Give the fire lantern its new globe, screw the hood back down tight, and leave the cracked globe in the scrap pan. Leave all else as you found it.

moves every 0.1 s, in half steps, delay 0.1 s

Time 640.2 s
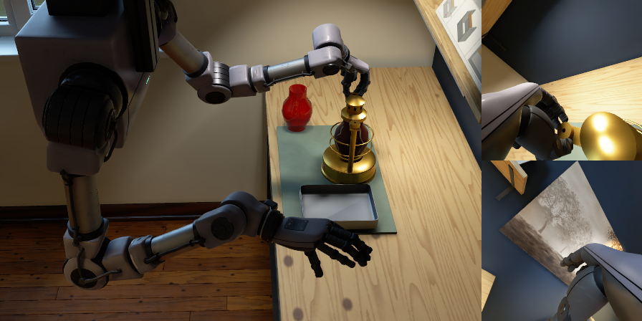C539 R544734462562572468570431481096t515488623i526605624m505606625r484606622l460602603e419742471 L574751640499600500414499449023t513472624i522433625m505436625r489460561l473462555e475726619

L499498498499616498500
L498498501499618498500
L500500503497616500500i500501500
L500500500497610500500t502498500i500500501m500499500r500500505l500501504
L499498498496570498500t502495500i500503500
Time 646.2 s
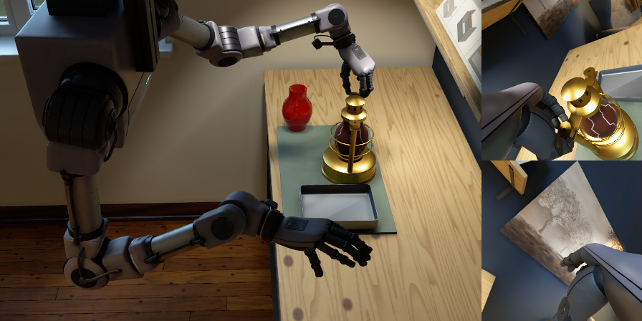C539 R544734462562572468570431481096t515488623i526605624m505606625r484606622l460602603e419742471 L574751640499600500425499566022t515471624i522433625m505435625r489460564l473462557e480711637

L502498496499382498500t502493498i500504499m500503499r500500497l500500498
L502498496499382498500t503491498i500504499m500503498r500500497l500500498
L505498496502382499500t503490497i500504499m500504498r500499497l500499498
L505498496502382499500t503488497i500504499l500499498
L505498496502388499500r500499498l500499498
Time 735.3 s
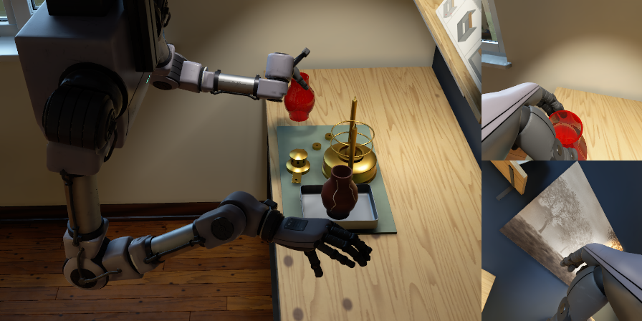C539 R544734462562572468570431481096t515488623i526605624m505606625r484606622l460602603e419742471 L538759673556578528547499412048t514486624i523424625m505422625r488458557l472461551e441726635

L536418428494530502500
L541420427496530501500
L544422425497530500500
L550426423497530500500
L553430423499532498500
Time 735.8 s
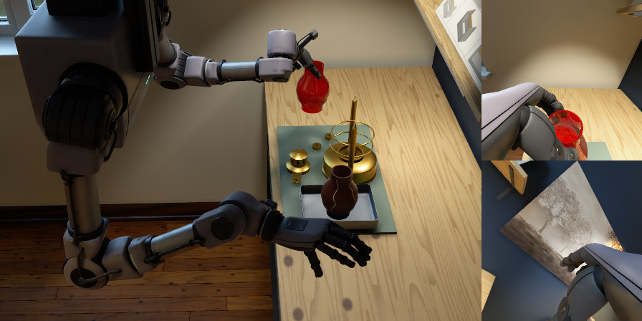C539 R544734462561572468570431481096t515488623i526605624m505606625r484606622l460602603e419742471 L547738654560580510523495403048t515486624i523423625m505422625r488457556l472460550e447727633

L558434424500532497500
L559440426502532496500
L566446424505534494500
L568458424507534492500
L561488435505528494500
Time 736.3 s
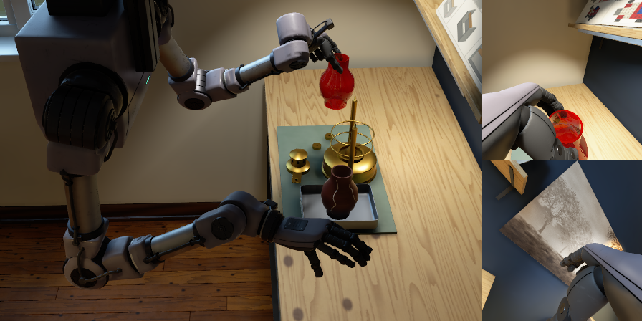C539 R544734462562572467570431481096t515488623i526605624m505606625r484606622l460602603e419742471 L562722634562578494495496400048t515486624i523423625m505422625r488457556l472460550e464732616

L549520451505520494500
L526554475502512496500
L508576491t501482498
L498588501
L497588502
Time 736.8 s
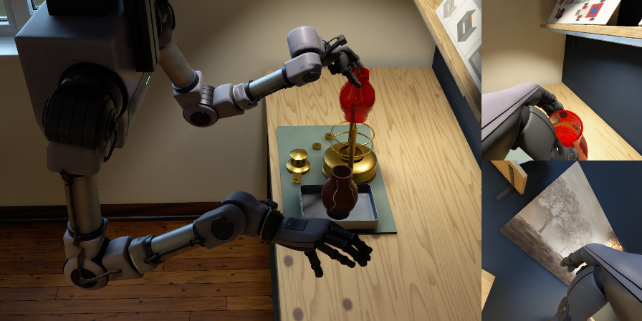C539 R544734462561572468570431481096t515488623i526605624m505606625r484606622l460602603e419742471 L572729623563577486479500402048t515486624i523423625m505422625r488457556l472460550e467736603

L498588501
L500582500
L500574500
L498562501
L498534501
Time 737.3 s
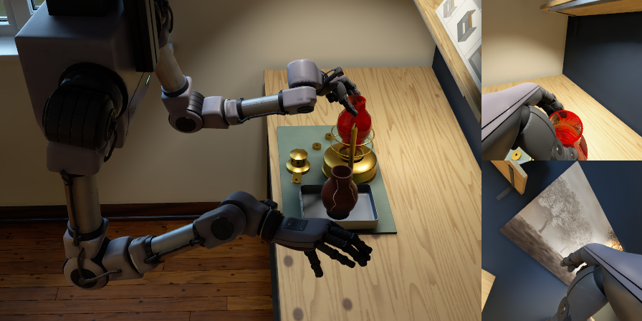C539 R544734462561572468570431481096t515488623i526605624m505606625r484606622l460602603e419742471 L572751623563577486479500402048t515486625i523423625m505422625r488457556l472460550e458739601

hold
hold
hold
hold
L504508502502500503500
L506518501503500508500
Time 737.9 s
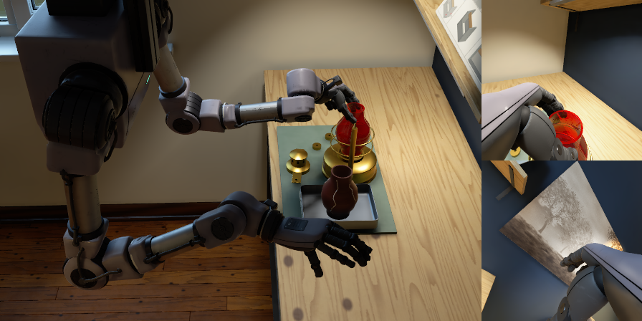C539 R544734462562572468570431481096t515488623i526605624m505606625r484606622l460602603e419742471 L572756623563576486479500402048t515486625i523423625m505422625r488457556l472460550e457739600

L504524499
L500524500
L498516501
hold
hold
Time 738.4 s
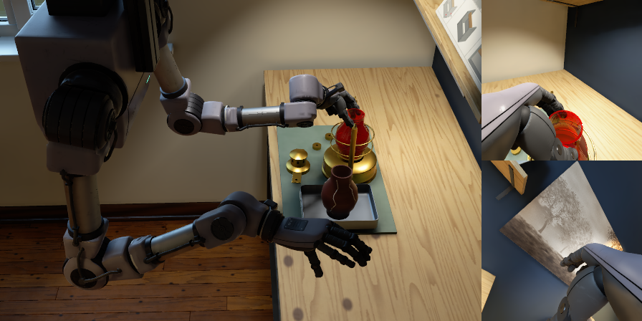C539 R544734462561572468570431481096t515488623i526605624m505606625r484606622l460602603e419742471 L572761623560579487479500402048t515486625i523423625m505422625r488457556l472460550e458739599

L502500499t501486498i500506499m500507499
Lt500495500i500502500m500502500
L500500500t500501500i500499500m500499500
hold
Lt500501500i500499500m500499500
hold
Lt500503500i500497500m500497500
Lt500506500i501493500m500494500r500501503l500501503
Lt500504500r500501505l501502505
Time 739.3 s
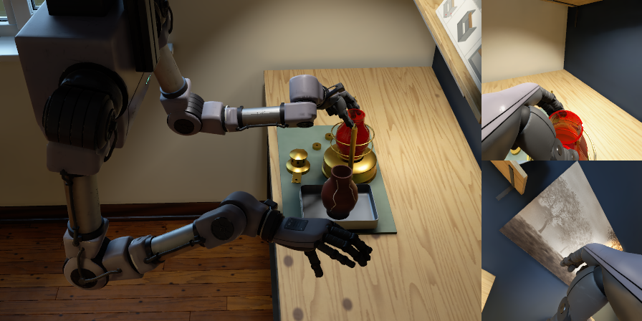C539 R544734462562572468570431481096t515488623i526605624m505606625r484606622l460602603e419742471 L573761623560579487479500402054t515489625i523421626m505420626r488457556l472460550e458739599

Lt500501500r500501505l501503506
Lr500501505l500501505
L500500500500498500500r500501505l500500504
Lr500501504
hold
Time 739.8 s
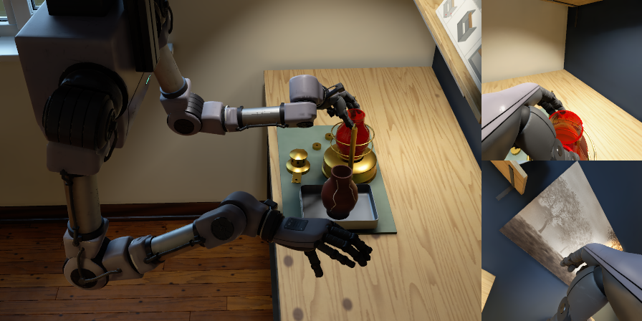C539 R544734462562572468570431481096t515488623i526605624m505606625r484606622l460602603e419742471 L572761623560579487479500402063t515492625i524415626m505415626r489459564l473462558e458739599

L498498501
L487482502500502500500
L472466506t500499500i500501500m500502500
L450458510t501500500i500499500m500501500
L434464512500502500500t501495500i500502500m500503499
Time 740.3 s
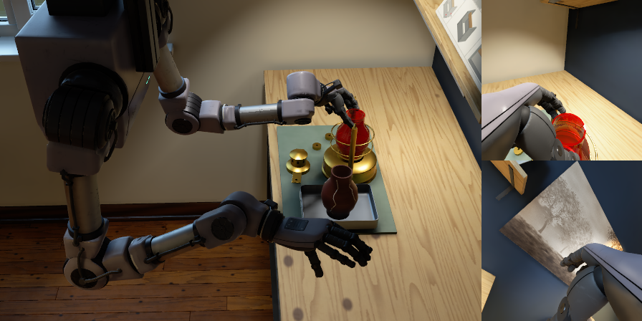C539 R544734462562572468570431481096t515488623i526605624m505606625r484606622l460602603e419742471 L570758623560579487479500402062t515492625i524415626m505415626r489460566l473462559e455739600

L423500510500504500500t500499500i500501500
L417540509499504498500t500498500i500503500
L414566509499506498500t500495500i500503500m500503500
L416570508499506498500t500500499i500501500m500500501
L422574508499506498500t500497500i500502500m500501500
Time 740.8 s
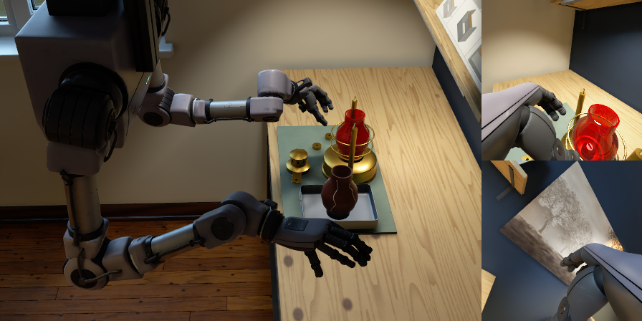C539 R544734462561572468570431481096t515488623i526605624m505606625r484606622l460602603e419742471 L550761626561578485476500403056t515489625i524417626m505418625r489460566l473462559e434738610

L426576508499504498500t500502500i500500499m500499500
L428580507499504498500t500501500i500500499m500499500
L435576506499504498500i500499500
L448566504499504498500
L460552503499504498500
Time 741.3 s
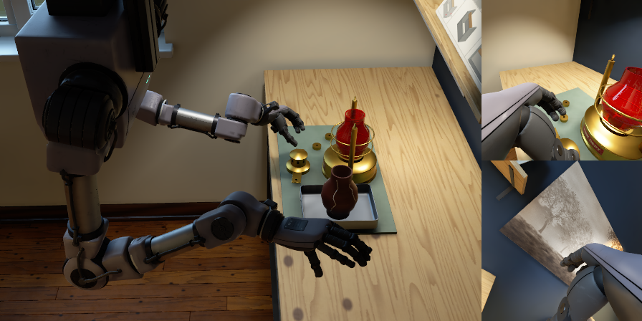C539 R544734462561572468570431481096t515488623i526605624m505606625r484606622l460602603e419742471 L531780628561577482472500404056t515489624i524418625m505418625r489460566l473462559e414733613

L478528501
hold
hold
hold
hold
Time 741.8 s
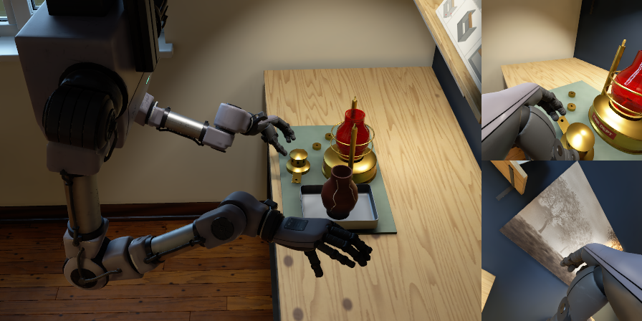C539 R544734462562572468570431481096t515488623i526605624m505606625r484606622l460602603e419742471 L526787628561577481470500405056t515489624i524418625m505418625r489460566l473462559e410732613

hold
L510512497
L521526494
L528534491
L528536491
L527534493
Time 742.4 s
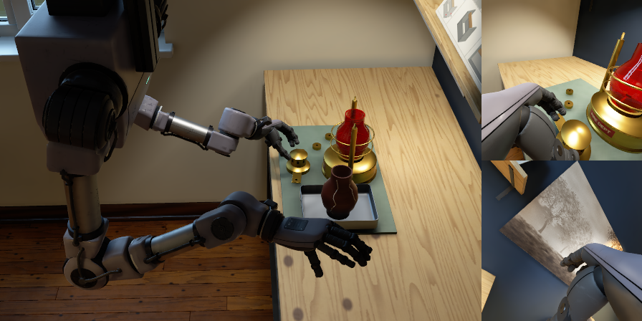C539 R544734462562572468570431481096t515488623i526605624m505606625r484606622l460602603e419742471 L529791627561577481470500405056t515489624i524418625m505418625r489460566l473462559e414734610

L525530494
L515518494
hold
hold
Lt500498500i500502500m500502500
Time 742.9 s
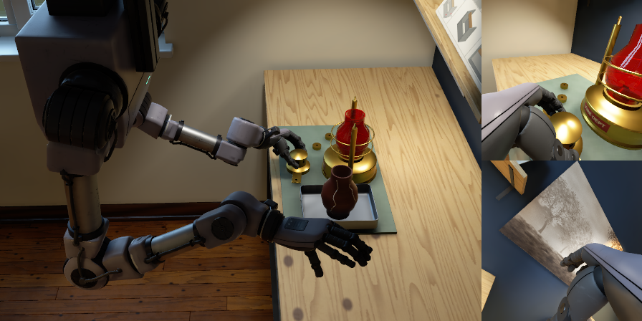C539 R544734462562572468570431481096t515488623i526605624m505606625r484606622l460602603e419742471 L534798625561577481470500405056t515489624i524418625m505418625r489460566l473462559e420737607

L501500502t500494500i499505500m500505500
Lt500491500i499508500m500508500
Lt500489500i499510500m500510500
Lt500497500i499511500m500511500
Lt500500499i500502500m500501499
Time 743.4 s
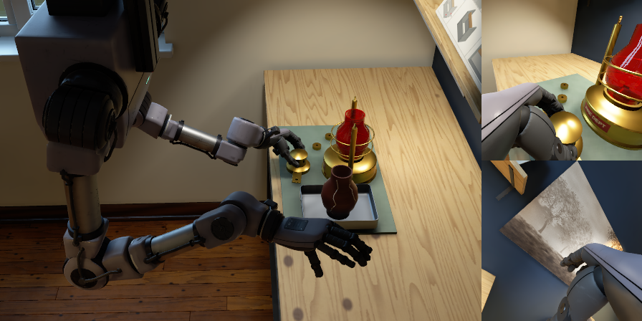C539 R544734462562572468570431481096t515488623i526605624m505606625r484606622l460602603e419742471 L534798626561577481470500405042t515482625i523426625m505425626r489460566l473462559e420737607

Lt501490498i500502499m500503498r500500499l500500499
Lt501480496i500503498m500505497r500500497l500500497
Lt502476495i499508498m500509497
L500498500500498500500t502479496m500510497r500500497l500500498
Lt502479496i499511498m500512497r500500497l500500498
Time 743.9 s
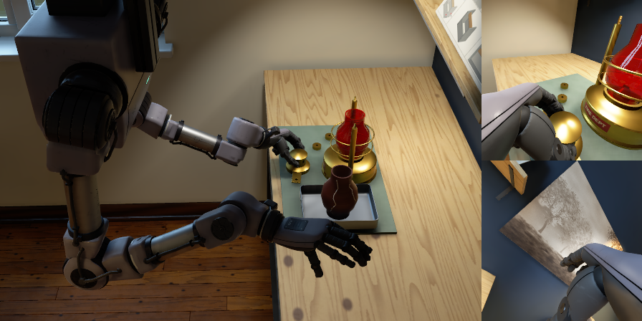C539 R544734462562572468570431481096t515488623i526605624m505606625r484606622l460602603e419742471 L534798626561577481470500405040t515481624i523427625m505425625r489459563l473462557e420737607

L500500500l500500498
L501500502500502500500i499510498r500500497l500500498
hold
Lm500511497r500499497l500499498
hold
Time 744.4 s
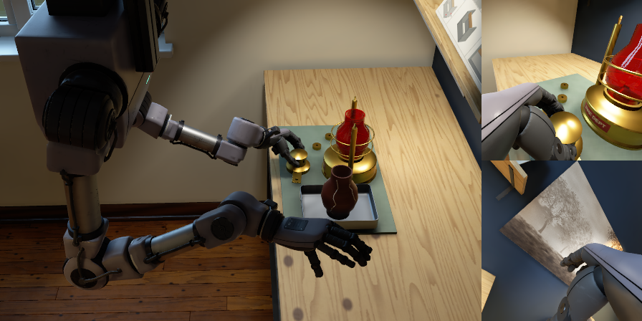C539 R544734462562572468570431481096t515488623i526605624m505606625r484606622l460602603e419742471 L534798626561577481470500405039t515481624i523427625m505426625r488459559l473462554e420737607

hold
L500474500r500499499l500499498
L500446500
L501416502
L503396500
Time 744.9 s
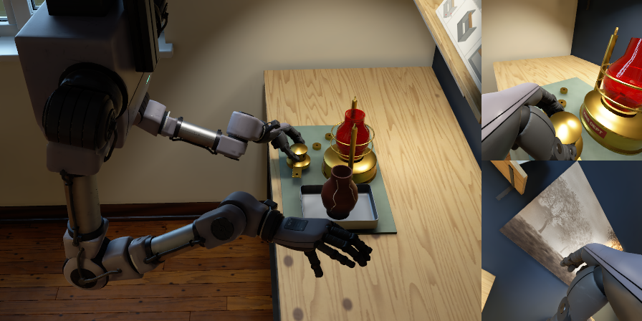C539 R544734462562572468570431481096t515488623i526605624m505606625r484606622l460602603e419742471 L534791626561577481470500405039t515481624i523427625m505426625r488458556l472460551e419737608

L510386500
L517384500
L529386499
L539390499
L555396497
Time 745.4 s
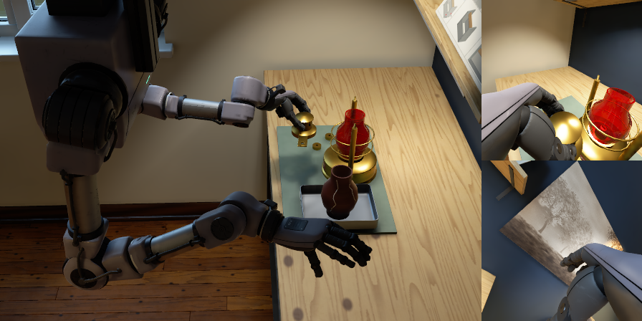C539 R544734462562572468570431481096t515488623i526605624m505606625r484606622l460602603e419742471 L538762625561577481470500405039t515481624i523427625m505426625r488458556l472460551e419734616

L568406494
L584422492
L596440491
L601462492
L598480492502500499500
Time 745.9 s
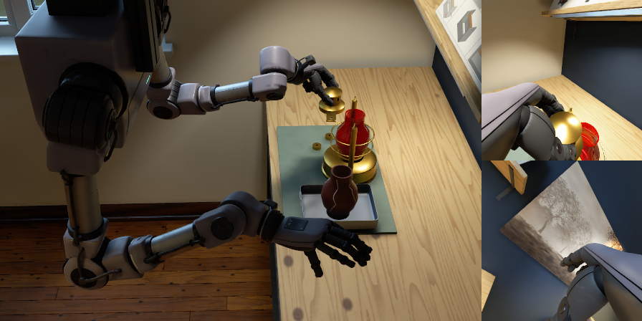C539 R544734462562572468570431481096t515488623i526605624m505606625r484606622l460602603e419742471 L559741624561577480470499405039t515481624i523427625m505426625r488458556l472460551e443737614

L572504493
L541522495
L514520499
hold
L501500502
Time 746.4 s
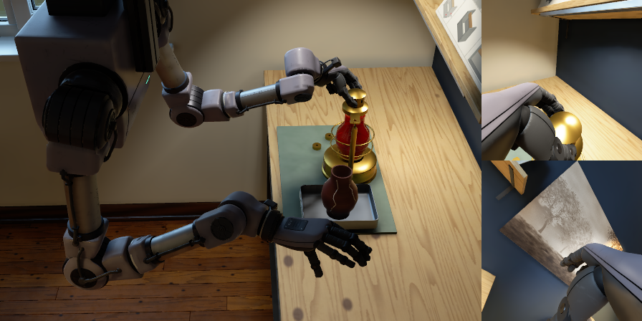C539 R544734462561572468570431481096t515488623i526605624m505606625r484606622l460602603e419742471 L572743622561577481470500405039t515481624i523427625m505426625r488458556l472460551e459737605

hold
L500502500
L500510500
L500520500500502500500
L500526500
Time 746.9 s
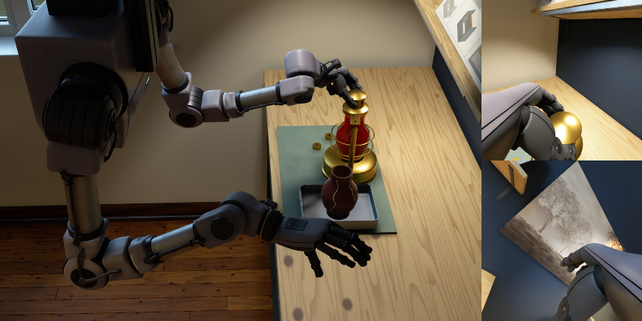C539 R544734462562572468570431481096t515488623i526605624m505606625r484606622l460602603e419742471 L572745623561577481470500405039t515481624i523427625m505426625r488458556l472460551e458738605

L500526500
L500516500
hold
hold
hold
L500500500t501489498i500505499m500506498
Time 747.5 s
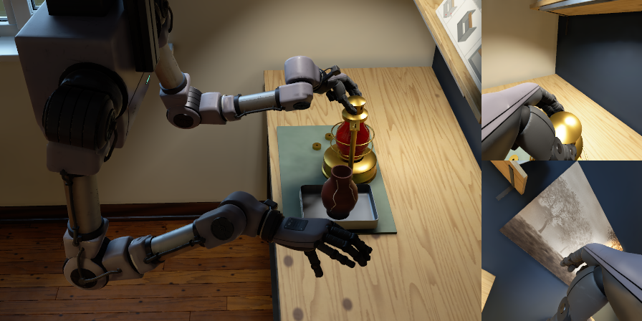C539 R544734462562572468570431481096t515488623i526605624m505606625r484606622l460602603e419742471 L572749623561577480469500405040t515482624i523427625m505426625r488458556l472460551e457738605

Lt500501500i500501500m500501500
Li500499500m500499500
hold
Lt500499500i500499500m500499500
Lt500501500i500499500m500499500
Lt500504500i500495500m500495500
Lt500508500i501492500m500493500r500502505l500501504
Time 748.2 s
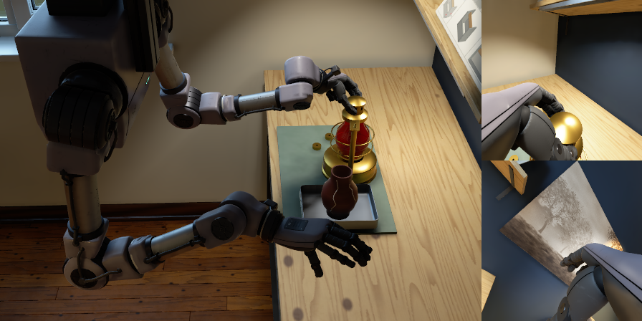C539 R544734462562572468570431481096t515488623i526605624m505606625r484606622l460602603e419742471 L572749623561577480469500405045t515484624i523425625m505424625r488458556l472460551e457738605

Lt500505500r500501505l500502506
Lr500501505l500502506
Lr500501505l500501504
Lr500501504l500500503
L500500500500498500500r500500503
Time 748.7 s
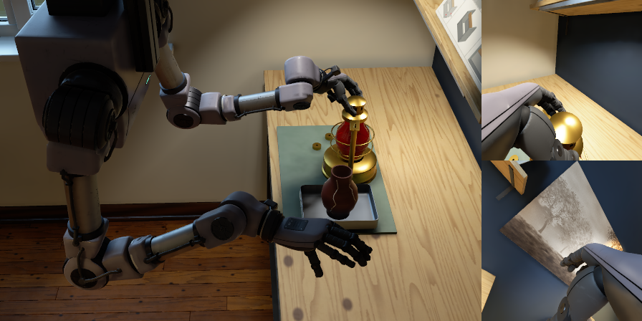C539 R544734462562572468570431481096t515488623i526605624m505606625r484606622l460602603e419742471 L572749623561577480469500405057t515490624i524417625m505417625r489460564l473463558e457738605

hold
hold
hold
L492492503500502500500
L480476507
L463472520502504503500t500496500i500504500m500504500
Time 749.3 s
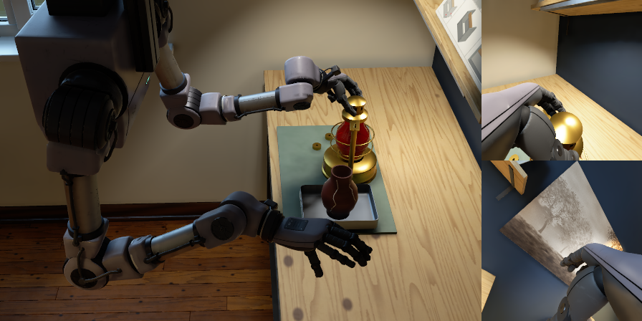C539 R544734462562572468570431481096t515488623i526605624m505606625r484606622l460602603e419742471 L572749623561577481470500405057t515490624i524417625m505417625r489460566l473462559e456738605

L448484534506510508500t500493500i499507500m500507500
L443512545511516514500t500490500i500505500m500505500
L450542550514522519500t500496500i500505500m500505500
L463560550516524521500t500496500i500504500m500505500
L471568551517526522500t500499500i500501500m500502500
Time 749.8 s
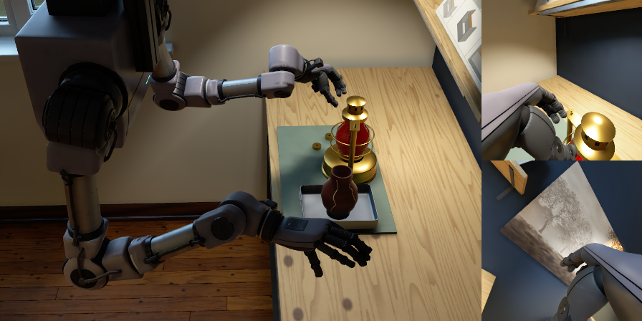C539 R544734462562572468570431481096t515488623i526605624m505606625r484606622l460602603e419742471 L560749631552583480460504409042t515481624i523424625m505424625r489460566l473462559e445733622

L478568551517526522500t501491499i500504500m500504499r500500499l500500499
L487568550517526522500t500499500i500502500m500501500r500500501l500500501
L493568548516524521500t500495499i500503500m500504499r500500499l500500499
L500566547516524521500t500503500i500499500m500499500r500500501l500500501
L507568547517524522500i500499500
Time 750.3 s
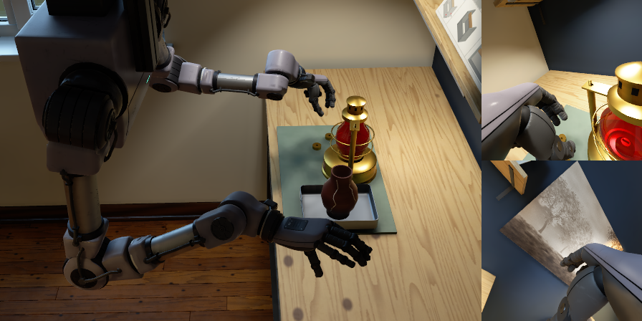C539 R544734462562572468570431481096t515488623i526605624m505606625r484606622l460602603e419742471 L554767644531594484439506421033t515477624i523429625m505429625r489460566l473462559e441727633

L515566544516524521500
L523568540516526521500
L528568541517524520500
L533562538517522520500
L531552529515518516500
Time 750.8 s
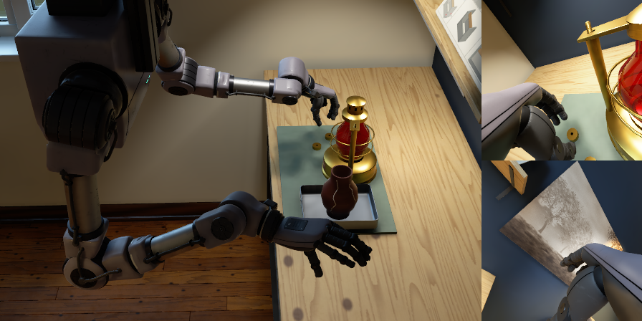C539 R544734462561572468570431481096t515488623i526605624m505606625r484606622l460602603e419742471 L557785657509599493422503438036t515479624i523428625m505428625r489460566l473462560e454729629

L524534519510514510500
L512514509505506504500
hold
L500500500
hold
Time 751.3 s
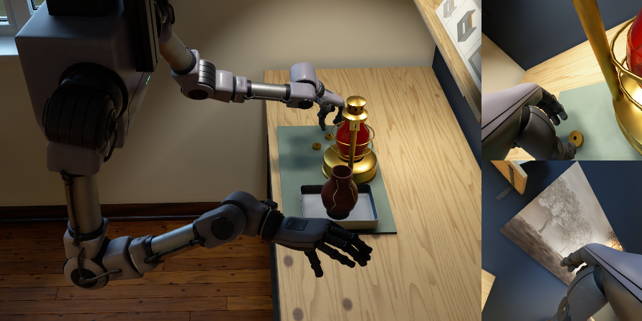C539 R544734462562572468570431481096t515488623i526605624m505606625r484606622l460602603e419742471 L562793661500600500416500446036t515479624i523428625m505428625r489460566l473462560e465728624

L499510498t500499500
L499528498t500493500i500503500m500503500r500500498l500500499
L500544497t500499500i500501500m500500501r500500499
L502550499t500493499i500504499m500503499r500500499l500500499
L500538500t500501500i500501500m500501500r500500501l500500501
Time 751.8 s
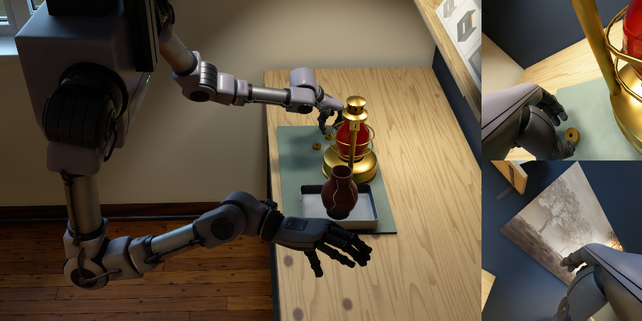C539 R544734462562572468570431481096t515488623i526605624m505606625r484606622l460602603e419742471 L562798661500600499416500446031t515475624i523429625m505429625r489460565l473462559e466729622

L500518500500498500500t500497500i500503500m500504500l500500501
L500504500t500503501i499506501m500507501
L501500502500500500500i499508500m500505500
L500500500i500504500m500505500
Lt500498500m500501500
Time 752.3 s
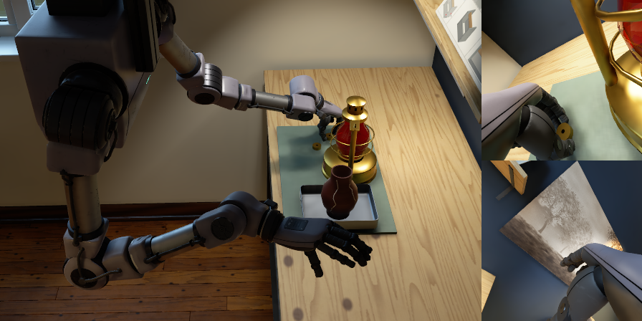C539 R544734462562572468570431481096t515488623i526605624m505606625r484606622l460602603e419742471 L562803661500600499416500445024t515475624i522436625m505435626r489460566l473462560e469729620

Lt500491498i500503499m500504499r500500499l500500499
Lt501484496i499506498m500506497r500500497l500500497
Lt501483495i499508497m500508496
L500488500r500500497l500500497
L500464500i499508498m500509497r500500497
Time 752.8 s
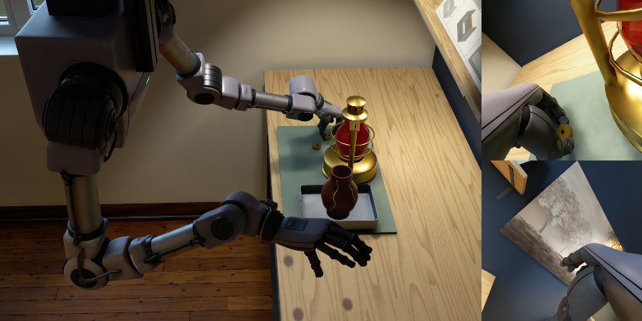C539 R544734462562572468570431481096t515488623i526605624m505606625r484606622l460602603e419742471 L562803661500600499416500445019t515472624i522438625m505437625r489460564l473462557e469729620

L502436496500502500500l500500498
L502412489501504502500r500500497l500500498
L504400482500506503500
L506392478498508501500r500499497l500499498
L508390477498508501500
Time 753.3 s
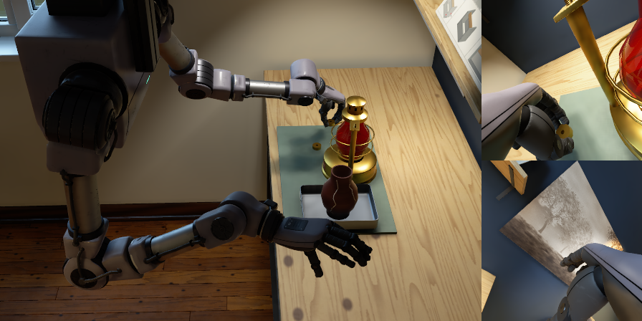C539 R544734462562572468570431481096t515488623i526605624m505606625r484606622l460602603e419742471 L562786659500600500415500447019t515472624i522439625m505438625r489460559l473462554e462728626

L507390475498508501500
L509388471498508501500r500499498l500499498
L509388468498508501500
L511390464498510501500
L510392460500510503500
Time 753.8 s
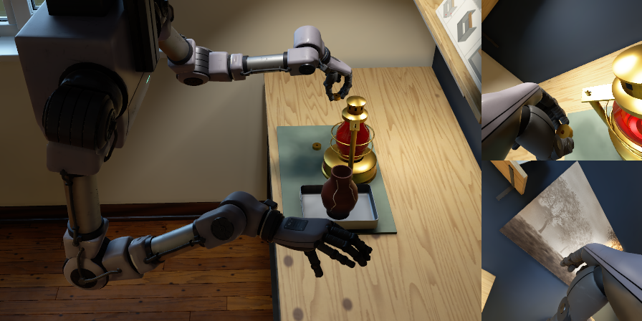C539 R544734462562572468570431481096t515488623i526605624m505606625r484606622l460602603e419742471 L564758652500600500412500453019t515472624i522439625m505438625r488458556l472461551e461723635

L511394454500510503500
L513398448498512501500
L513408438498514501500
L514418425498516501500
L515444409498518501500
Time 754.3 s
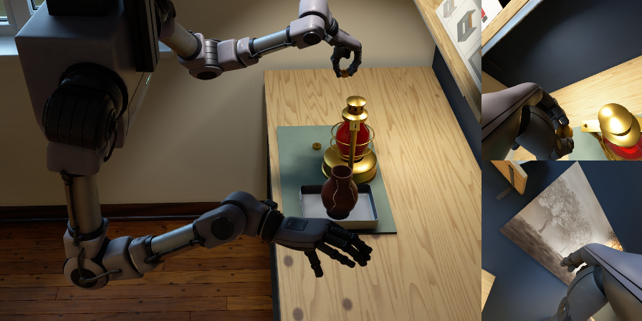C539 R544734462562572468570431481096t515488623i526605624m505606625r484606622l460602603e419742471 L567732639499600500407499462019t515472624i522439625m505438625r488458556l472461551e471719634

L514484402500518500500
L512526402500516500500
L510558410500514500500
L508576424502512499500
L506584438500510497500
